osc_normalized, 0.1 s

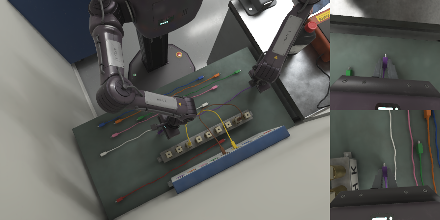R 466 -215 33, 0 -37 -93, -100 1 0, 12. L 462 311 34, 0 31 -95, 100 -1 0, 12. Base. Camera 602 -259 1143, -19 9 -98, 44 90 0

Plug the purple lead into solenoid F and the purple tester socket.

[-0.004, -0.001, 0.092, 0.001, -0.002, 0.048, 1.00, -0.022, -0.048, 0.085, -0.035, -0.024, 0.020, 1.00, 0.000, 0.000, 0.000]
